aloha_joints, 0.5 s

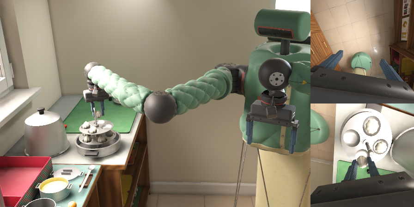R joints 95 0 85 115 -96 -93 11, 444 -749 159, 0 0 -100, 81 -58 0, 30. L joints 112 42 -91 110 110 -97 69, 686 133 322, 0 0 -100, 0 -100 0, 110. Torso joints 529. Base. Camera 1647 388 830, -77 -52 -36, -54 84 -5
[1.963, 0.741, -1.590, 1.920, 1.921, -1.698, 1.200, 1.00, 1.650, 0.001, 1.483, 1.998, -1.667, -1.621, 0.187, 0.27, 0.529, 0.000, 0.000, 0.000]

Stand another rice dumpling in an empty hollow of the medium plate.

[1.963, 0.741, -1.590, 1.921, 1.921, -1.698, 1.200, 1.00, 1.612, -0.004, 1.522, 2.006, -1.619, -1.593, 0.187, 0.41, 0.529, 0.000, 0.000, 0.000]
